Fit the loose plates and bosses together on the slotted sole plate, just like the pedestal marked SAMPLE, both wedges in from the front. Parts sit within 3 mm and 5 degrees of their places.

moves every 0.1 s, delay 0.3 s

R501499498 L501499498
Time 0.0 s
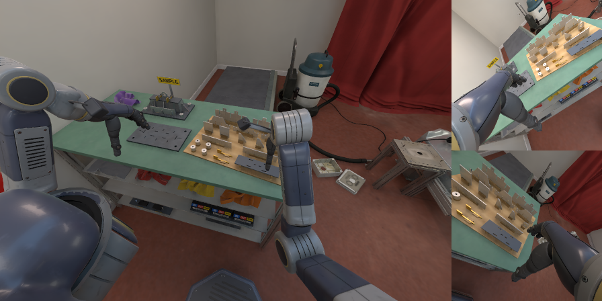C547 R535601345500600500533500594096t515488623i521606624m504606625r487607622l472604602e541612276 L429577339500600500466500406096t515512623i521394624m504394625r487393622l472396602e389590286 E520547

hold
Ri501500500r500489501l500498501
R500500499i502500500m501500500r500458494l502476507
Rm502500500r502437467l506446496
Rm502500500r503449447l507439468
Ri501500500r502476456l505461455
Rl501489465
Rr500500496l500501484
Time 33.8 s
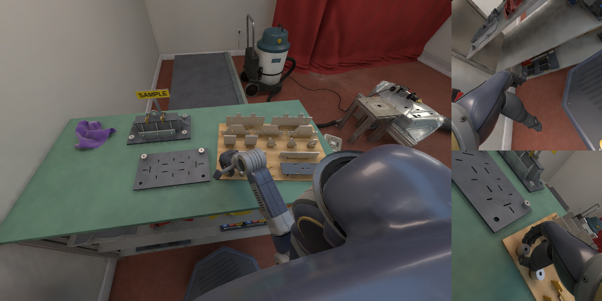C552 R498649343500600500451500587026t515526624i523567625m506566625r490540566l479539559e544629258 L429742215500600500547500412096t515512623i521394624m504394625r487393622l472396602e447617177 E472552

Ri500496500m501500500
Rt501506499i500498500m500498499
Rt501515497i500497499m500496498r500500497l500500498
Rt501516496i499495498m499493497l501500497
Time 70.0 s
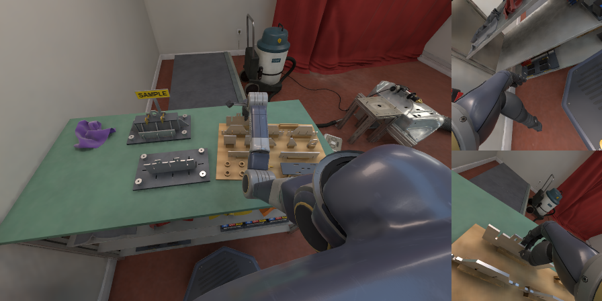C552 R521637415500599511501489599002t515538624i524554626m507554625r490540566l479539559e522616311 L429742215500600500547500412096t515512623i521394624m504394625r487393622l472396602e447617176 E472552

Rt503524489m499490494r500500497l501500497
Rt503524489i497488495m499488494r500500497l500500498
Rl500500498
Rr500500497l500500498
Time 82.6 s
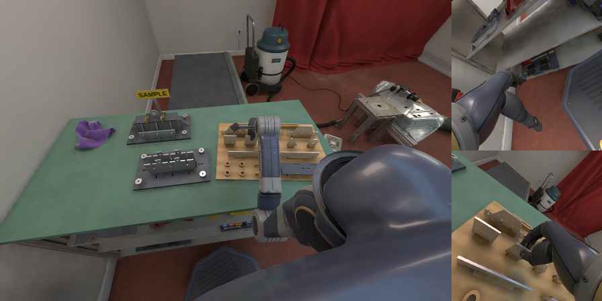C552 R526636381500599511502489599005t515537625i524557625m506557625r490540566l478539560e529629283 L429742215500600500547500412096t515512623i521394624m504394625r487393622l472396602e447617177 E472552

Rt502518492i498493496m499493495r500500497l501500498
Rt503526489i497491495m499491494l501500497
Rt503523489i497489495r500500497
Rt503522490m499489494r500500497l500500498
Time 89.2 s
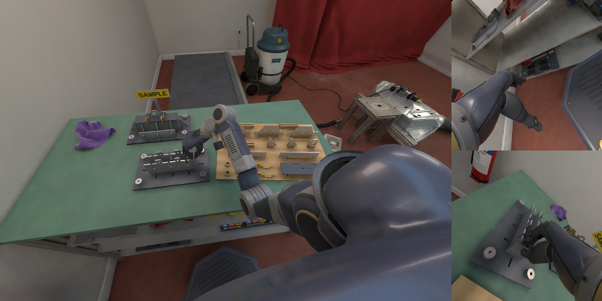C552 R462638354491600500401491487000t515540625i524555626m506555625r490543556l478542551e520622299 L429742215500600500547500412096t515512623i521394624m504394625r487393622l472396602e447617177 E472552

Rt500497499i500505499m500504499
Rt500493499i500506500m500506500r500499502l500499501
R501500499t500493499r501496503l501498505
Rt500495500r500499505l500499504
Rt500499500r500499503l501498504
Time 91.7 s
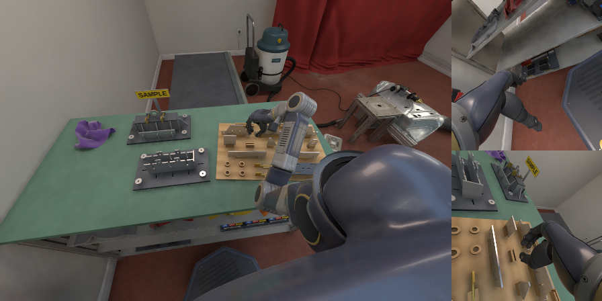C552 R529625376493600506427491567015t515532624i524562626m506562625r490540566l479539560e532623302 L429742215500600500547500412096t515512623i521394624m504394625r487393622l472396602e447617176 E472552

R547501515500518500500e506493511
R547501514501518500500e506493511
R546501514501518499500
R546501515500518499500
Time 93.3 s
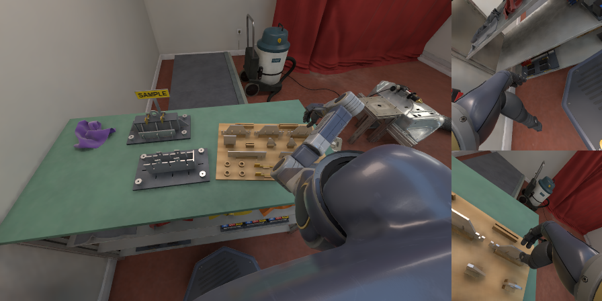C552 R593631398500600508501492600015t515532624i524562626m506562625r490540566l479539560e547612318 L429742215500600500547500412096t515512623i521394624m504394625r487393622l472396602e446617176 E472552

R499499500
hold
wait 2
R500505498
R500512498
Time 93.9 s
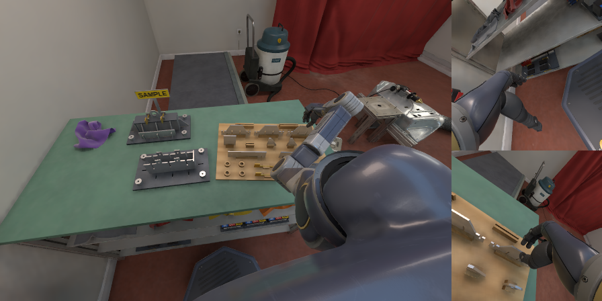C552 R593631398500600508501492600015t515532624i524562626m506562625r490540566l479539560e547612318 L429742215500600500547500412096t515512623i521394624m504394625r487393622l472396602e446617176 E472552

R500514498
R500511499
R500506499501500500500
hold
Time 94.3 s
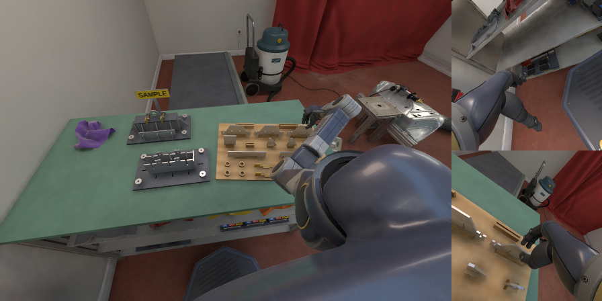C552 R593634398500600508501492600015t515532624i524562626m506562625r490540566l479539560e546613317 L429742215500600500547500412096t515512623i521394624m504394625r487393622l472396602e446617176 E472552

hold
hold
Rt500503501i500495500m500496500
Rt500504501i500494500m500495500
Rt500504500i500494500m500495500
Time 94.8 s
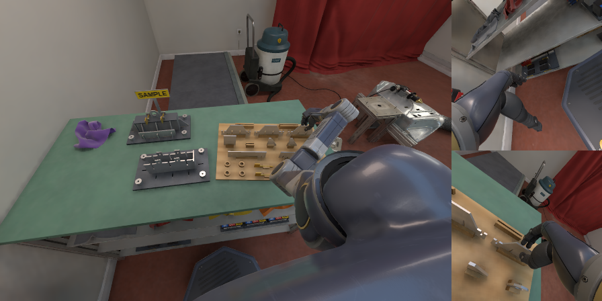C552 R593637398500600509501491600015t515532624i524562626m506562625r490540566l479539560e546614315 L429742215500600500547500412096t515512623i521394624m504394625r487393622l472396602e446617176 E472552

Rt500506500i500494500m500495500
Rt500506500i500494500m500495500
Rt500505500m500495500
Rt501505498i499496498m500498499
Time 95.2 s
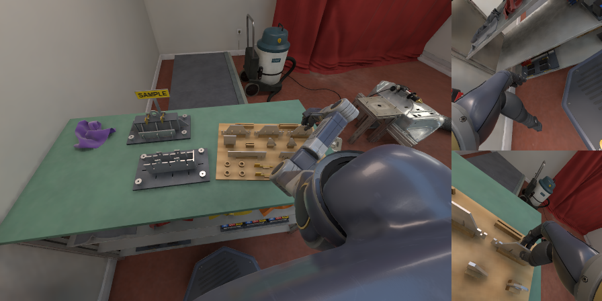C552 R593637398500600509501491600004t515536625i524555626m506556625r490540566l479539560e546614315 L429742215500600500547500412096t515512623i521394624m504394625r487393622l472396602e446617176 E472552

Rt502514494i498492496m499495496r500500498l500500498
Rt503523490i497489495m499492495r500500497l501500497
Rt503525489i496487495m499490495
Rr500500497l501501497
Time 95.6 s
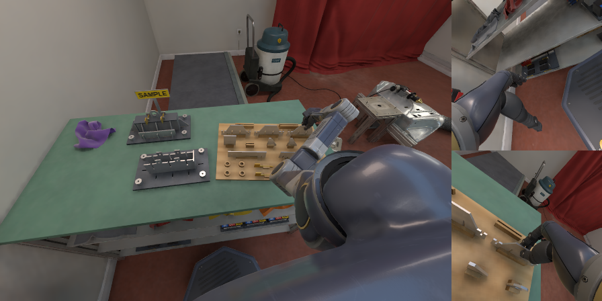C552 R593637398500600509501491600001t515538625i524553626m506554625r490540566l479539559e546614315 L429742215500600500547500412096t515512623i521394624m504394625r487393622l472396602e446617176 E472552

Rt503523490i496487494r500500497
Rl500500498
Ri498487494r500500497l500500498
hold
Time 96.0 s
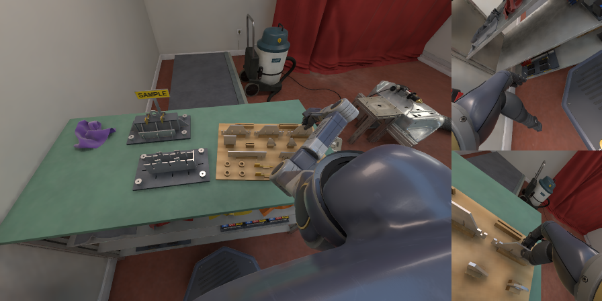C552 R593637398500600508501492600000t514539624i522553626m506553625r490540561l479540555e546614315 L429742215500600500547500412096t515512623i521394624m504394625r487393622l472396602e446617176 E472552

Rr500501497l500501498
hold
R499491499
R499480499r499501499l500501499
R499467499
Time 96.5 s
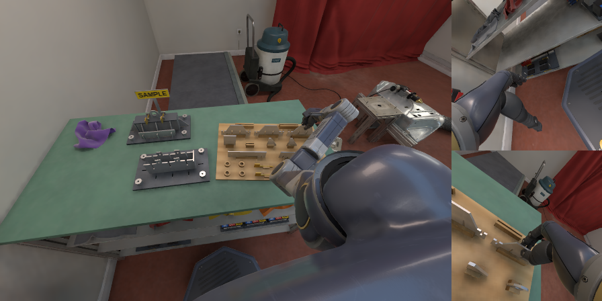C552 R593637398500600509501491600000t515539624i524552626m506553625r490541558l479540553e546614315 L429742215500600500547500412096t515512623i521394624m504394625r487393622l472396602e446617176 E472552

R497456498
R488456495500496500500r500501499l500501499
R473466490500490500500
R462479486500485500500
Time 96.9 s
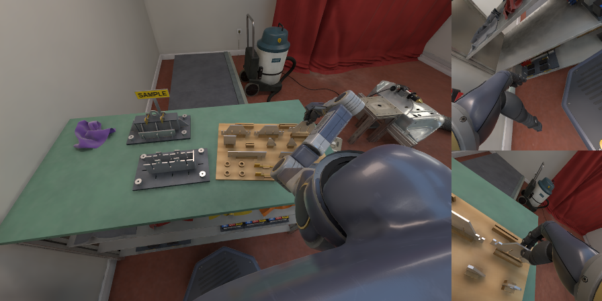C552 R592627398500600509501491600000t515539624i524552626m506553625r490542557l478541552e546612317 L429742215500600500547500412096t515512623i521394624m504394625r487393622l472396602e446617176 E472552

R456491485500483500500
R453498484499483500500
R452499483499483501500e483509491
R452499483500483501500
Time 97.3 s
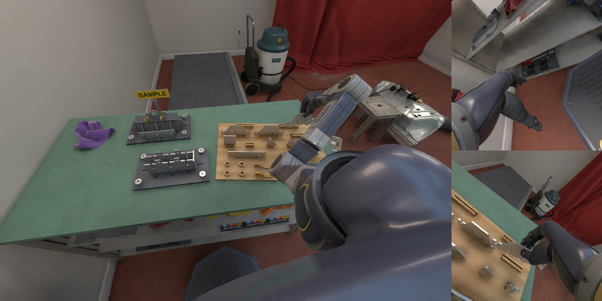C552 R577614393499600509481491598000t515539624i524552626m506553625r490542556l478542551e544611319 L429742215500600500547500412096t515512623i521394624m504394625r487393622l472396602e446617176 E472552

R452499484500483501500
R452499484500483501500
R452500484500482500500
R453500484499482500500
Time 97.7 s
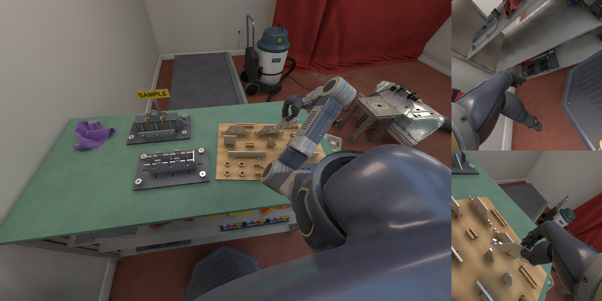C552 R559614387497600508460491591000t515539624i524552626m506553625r490542556l478542551e539614316 L429742215500600500547500412096t515512623i521394624m504394625r487393622l472396602e446617176 E472552

R453499484499483501500
R453499484500483501500
R453499484500483500500
R454499484500484500500
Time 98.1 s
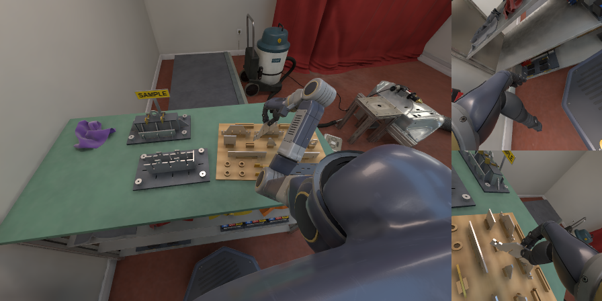C552 R535615379495600506435492575000t515539624i524552626m506553625r490542556l478542551e532618310 L429742215500600500547500412096t515512623i521394624m504394625r487393622l472396602e446617176 E472552

R454498484500484501500
R454498484500483501500
R454499484500483501500
R454499484500483500500
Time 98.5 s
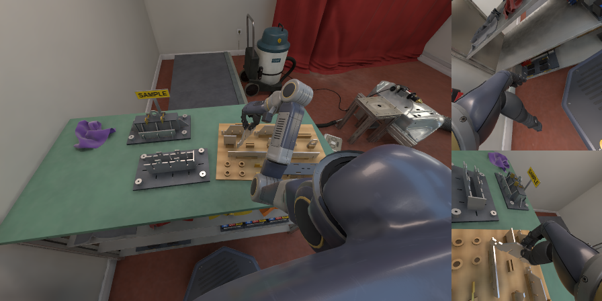C552 R516615373494600505420492559000t515539624i524552625m506553625r490542556l478542551e529620307 L429742215500600500547500412096t515512623i521394624m504394625r487393622l472396602e446617176 E472552

R454499484500483500500
R454498484500483501500e485497500
R454498485500484501500
R454499485500484500500
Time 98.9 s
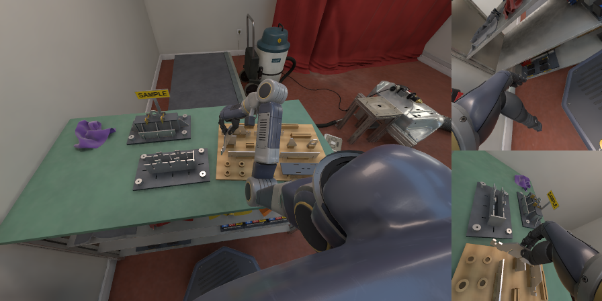C552 R495615366493600503407492535000t515539624i524552625m506553625r490542556l478542551e524620306 L429742215500600500547500412096t515512623i521394624m504394625r487393622l472396602e447617176 E472552

R454499484500483500500
R455499484500483501500
R457500485500485501500
R464503488500488501500
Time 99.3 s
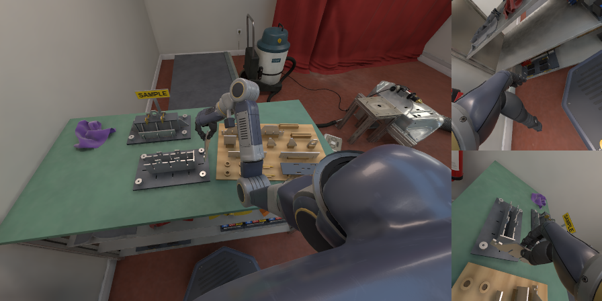C552 R474615360492600501401492510000t515539624i524552625m506553625r490542556l478542551e518618306 L429742215500600500547500412096t515512623i521394624m504394625r487393622l472396602e447617176 E472552

R474509491500491501500
R485509494500495501500
R495504497
hold
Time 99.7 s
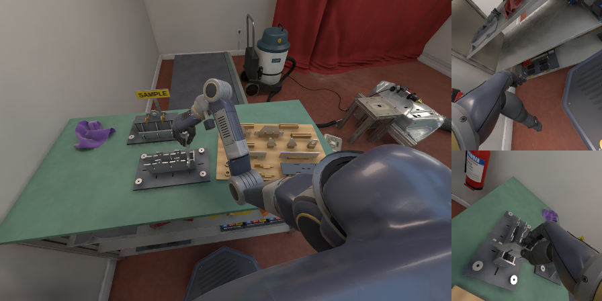C552 R455617354491600499401491487000t515539624i524552625m506553625r490542556l478542551e512615308 L430742215500600500547500412096t515512623i521394624m504394625r487393622l472396602e447617176 E472552

hold
hold
hold
R502499499
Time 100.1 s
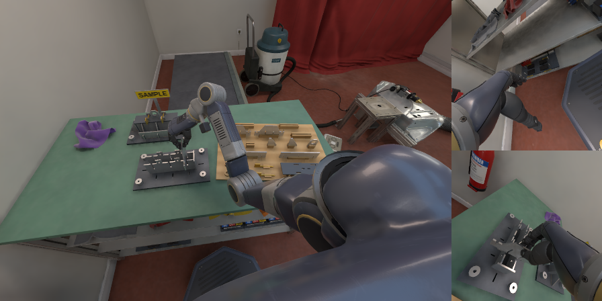C552 R454619353491600498401491486000t515539624i524552625m506553625r490542556l478542551e511615307 L430742215500600500547500412096t515512623i521394624m504394625r487393622l472396602e447617176 E472552

hold
hold
hold
R501499499501501500500
R501499499502503501500
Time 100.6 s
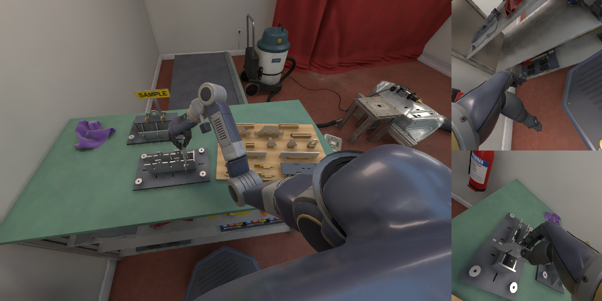C552 R454619353491600498401491486000t515539624i524552625m506553625r490542556l478542551e512615307 L430742215500600500547500412096t515512623i521394624m504394625r487393622l472396602e447617176 E472552

R501501498501504501500
R501503498
R501504499
R501505500
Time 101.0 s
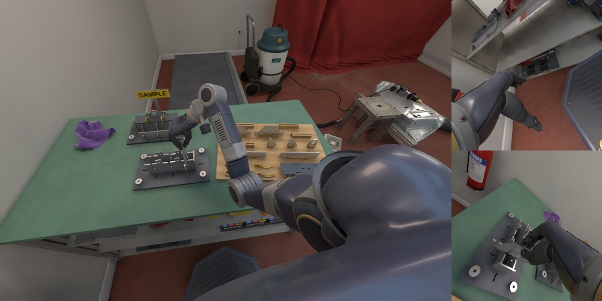C552 R454619353490600500401490489000t515539624i524552625m506553625r490542556l478542551e512616305 L430742215500600500547500412096t515512623i521394624m504394625r487393622l472396602e447617176 E472552

R501505500
R501504499501500500500
R501504499
R501504499
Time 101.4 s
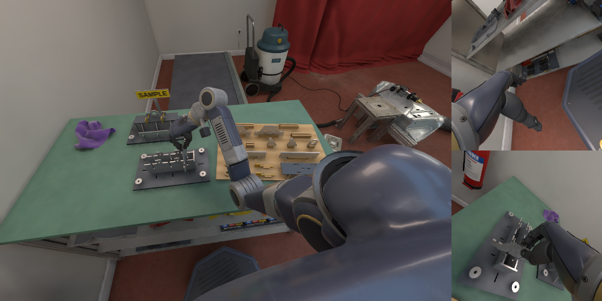C552 R454621353490600500401490490000t515539624i524552625m506553625r490542556l478542551e513617304 L430742215500600500547500412096t515512623i521394624m504394625r487393622l472396602e447617176 E472552

R501504499
R501504499t502523490m500490494r500501500
R501504499
R501504499
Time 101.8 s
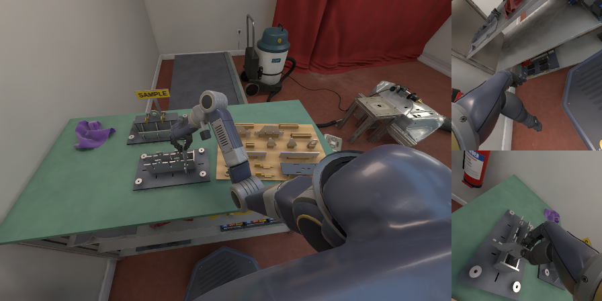C552 R454624353490600501401490490000t515539624i524552625m506553625r490542556l478542551e514618303 L430742215500600500547500412096t515512623i521394624m504394625r487393622l472396602e447617176 E472552

R501504499
R501505499
R501505499
R501504500
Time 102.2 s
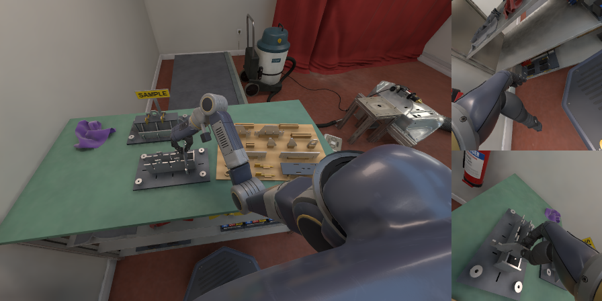C552 R454626353490600501401490490000t515539624i524552625m508553625r490543556l478542551e514619302 L430742215500600500547500412096t515512623i521394624m504394625r487393622l472396602e447617176 E472552

R500504500
R500504499
R501504499
R501504499
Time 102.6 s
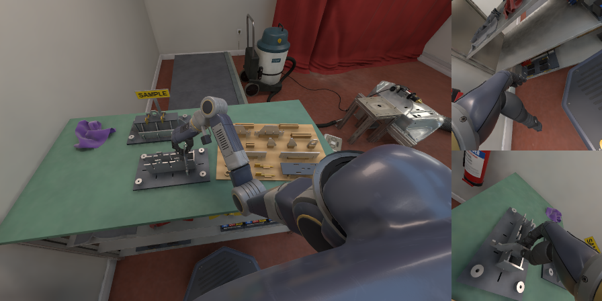C552 R454629353490600501401490490000t515539624i524552625m508553625r490543556l478542551e515620301 L430742215500600500547500412096t515512623i521394624m504394625r487393622l472396602e447617176 E472552

R501504499
R501505499
R501504499
R500504499
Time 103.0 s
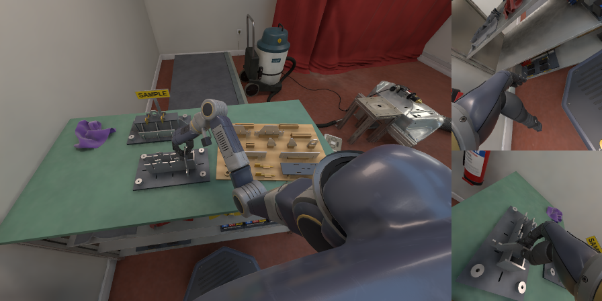C552 R454631353490600501401490490000t515539624i524552625m508553625r490543556l478542551e515620301 L430742215500600500547500412096t515512623i521394624m504394625r487393622l472396602e447617176 E472552

R500504499t503524490i497488495
R501504499
R501504499
R501505500
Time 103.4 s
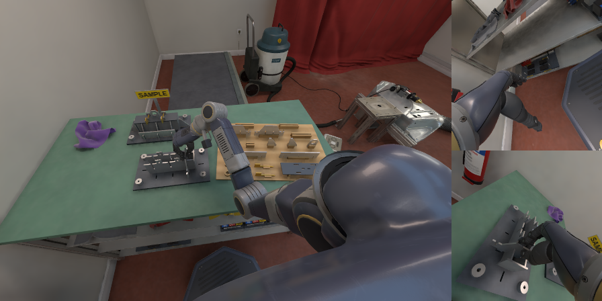C552 R454634353490600501401491490000t515539624i524552625m508553624r490543556l478542551e516621299 L430742215500600500547500412096t515512623i521394624m504394625r487393622l472396602e447617176 E472552

R500505500
R500504499
R501504498
R501504499
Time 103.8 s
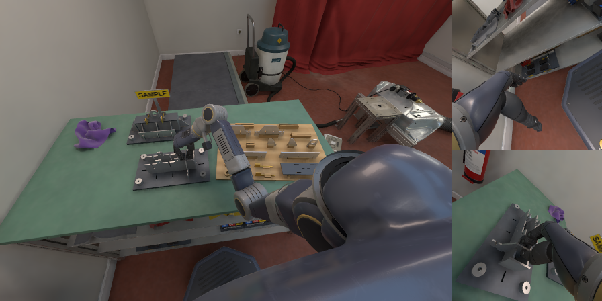C552 R454636353490600501401491490000t515539624i525552626m508553625r490543556l478542551e517621299 L430742215500600500547500412096t515512623i521394624m504394625r487393622l472396602e447617176 E472552

R501503499
R501501499
hold
hold
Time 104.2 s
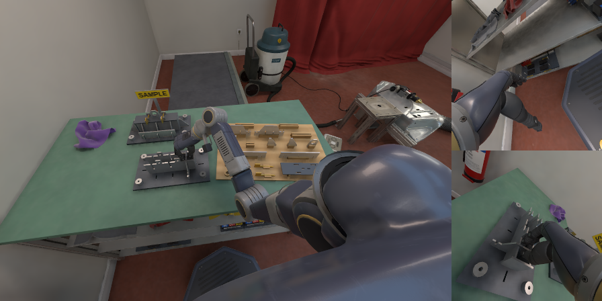C552 R454638353490600501401490490000t515539624i525552626m508553625r490543556l478542551e517622298 L430742215500600500547500412096t515512623i521394624m504394625r487393622l472396602e447617176 E472552

Rt502512496i498494498m498495498
Rt501500500i500499500m500499500
R501501499t500499500i500501500m500501500
Rt500498500i500503500m501503500
Rt500497499i500505500m501504499
Rt500494500i501509500m500507500r500499502l500499501
R500499499i500509499m499505500r500500504l501498505
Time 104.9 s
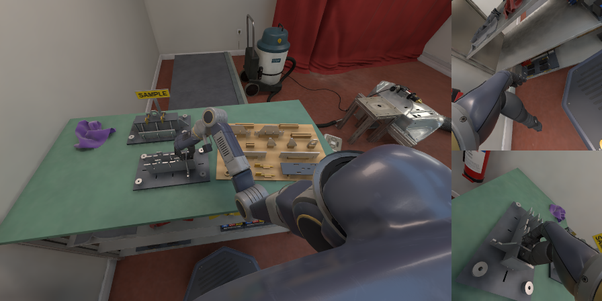C552 R454639353490600501401490490002t515537625i525553626m508555625r490543556l478542551e517622298 L430742215500600500547500412096t515512623i521394624m504394625r487393622l472396602e447617177 E472552

Rt500497500i499508499r500499504l500498503
Ri498505499m499501500r500497504l501498505
Ri498503500r500498504l500499504
R501488500i499498500r500498504l501499504
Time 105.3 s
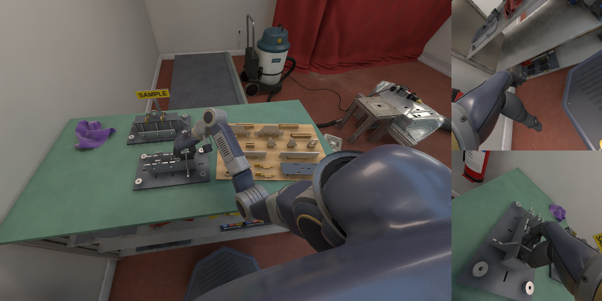C552 R454639353490600501401490490015t515532624i525563625m507561625r490542560l478540554e517622298 L430742215500600500547500412096t515512623i521394624m504394625r487393622l472396602e447617176 E472552

R502469501i500497501m499500501r500500502
R507459503500503500500r500500502
R516462506500507500500i500498500l500500501
R526473510500511500500r500500502
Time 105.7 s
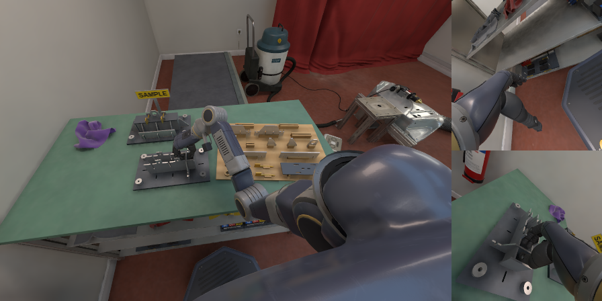C552 R454635353490600501401490490016t515532624i523565625m507562625r490540564l479539558e517622299 L430742215500600500547500412096t515512623i521394624m504394625r487393622l472396602e447617177 E472552

R533487514499515500500i500499500
R535498515499518500500e507505495
R536501516500518500500e507506493
R536502515500518500500
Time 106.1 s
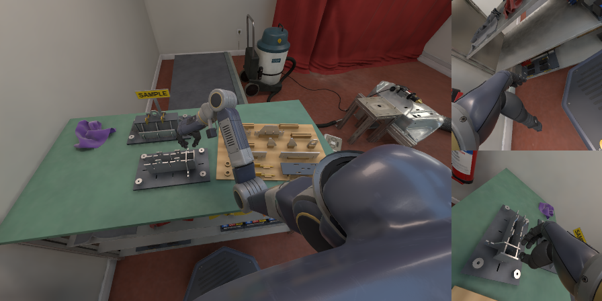C552 R462621357490600502401490503015t515532624i523562625m506562626r490540566l479539560e516619303 L430742215500600500547500412096t515512623i521394624m504394625r487393622l472396602e447617177 E472552

R536502515500518500500
R536502515500517499500
R536502516500517499500
R536502516500518500500
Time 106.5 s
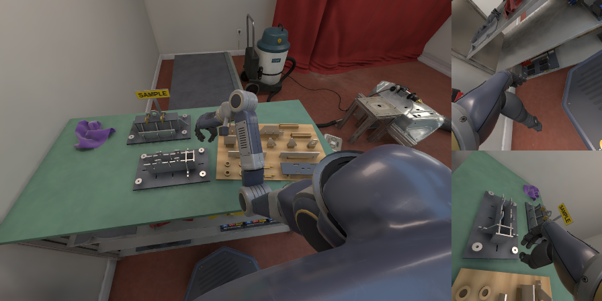C552 R478622364491599504405490531015t515532624i524562625m506562626r490540566l479539560e520621301 L429742215500600500547500412096t515512623i521394624m504394625r487393622l472396602e447617176 E472552

R535502515500518500500
R535502515500518500500
R536502515500518500500
R536502515500518499500
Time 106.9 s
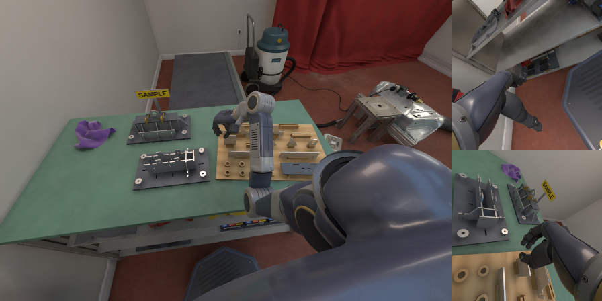C552 R494623372492600506417490556015t515532624i524562625m506562626r490540566l479539560e523623299 L429742215500600500547500412096t515512623i521394624m504394625r487393622l472396602e447617176 E472552

R536502515500518499500
R535502515500517500500
R535502515500518500500
R535502515500518500500
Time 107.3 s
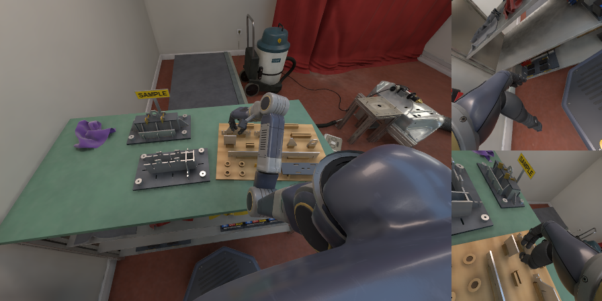C552 R512624380495600507439491579015t515532624i524562625m506562626r490540566l479539560e526623299 L429742215500600500547500412096t515512623i521394624m504394625r487393622l472396602e447617176 E472552

R535502515500518500500
R536502516500518500500
R535502516500518500500
R535502515500518499500
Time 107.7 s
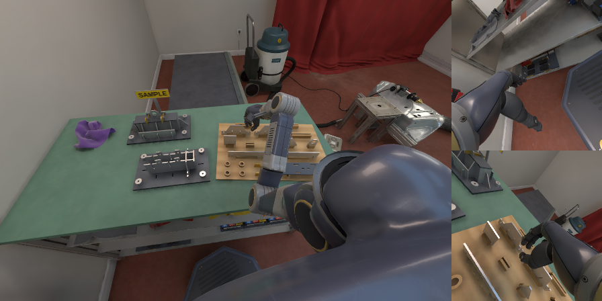C552 R528625387497600508463491593015t515532624i524562625m506562626r490540566l479539560e527623301 L429742215500600500547500412096t515512623i521394624m504394625r487393622l472396602e447617176 E472552

R535503515501518499500
R532506513501515500500
R525511510500511500500
R516511506500507500500
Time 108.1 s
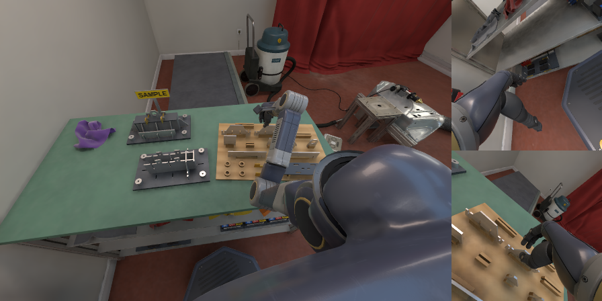C552 R544627395499600508490492599015t515532624i524562625m506562626r490540566l479539560e529621305 L429742215500600500547500412096t515512623i521394624m504394625r487393622l472396602e446617176 E472552

R506505502
hold
hold
hold
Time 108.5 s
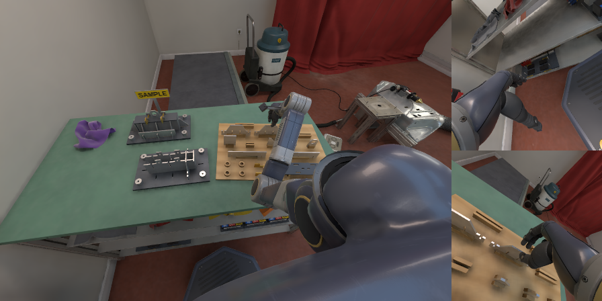C552 R551631398499600508501492600015t515532624i524562625m506562626r490540566l479539560e529620306 L429742215500600500547500412096t515512623i521394624m504394625r487393622l472396602e446617176 E472552

hold
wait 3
R500505499
R500512499
R500514499
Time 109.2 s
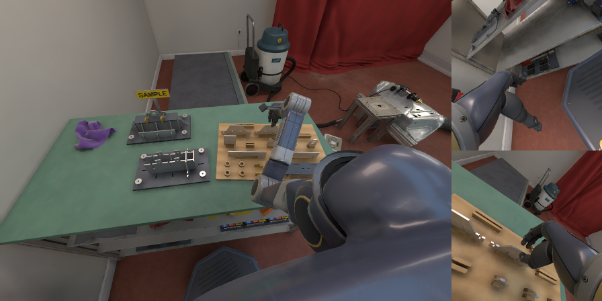C552 R551631398500600508501492600015t515532624i524562625m506562626r490540566l479539560e529620306 L429742215500600500547500412096t515512623i521394624m504394625r487393622l472396602e446617176 E472552

R500511498
R500506499
hold
hold
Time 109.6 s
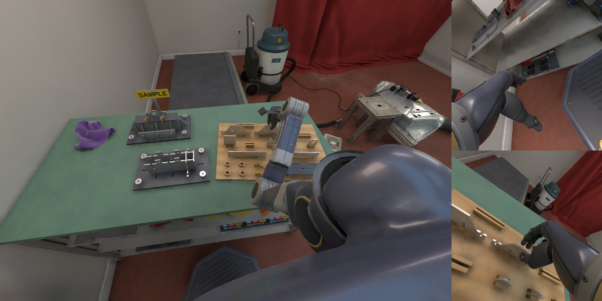C552 R551636398500600508501492600015t515532624i524562625m506562626r490540566l479539560e530622303 L429742215500600500547500412096t515512623i521394624m504394625r487393622l472396602e446617176 E472552

hold
Rt500504501i500495500m500494500
hold
Rt500505500i500494500m500494499
Rt500507500i500494500m500494500
Ri500494500m500495500
